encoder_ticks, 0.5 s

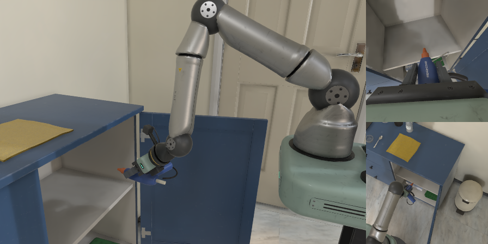R joints 0 57 16 121 -149 54 -17, 588 73 654, 76 -15 -64, -19 -98 0, 43. Torso joints 417. Base. Camera 192 777 1099, 29 -90 -32, -95 -32 4
2044,2698,2235,3427,351,2662,1853,43,417,0,0,2048

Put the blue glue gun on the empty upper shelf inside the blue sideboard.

2043,2699,2234,3427,350,2662,1853,36,364,0,0,2048
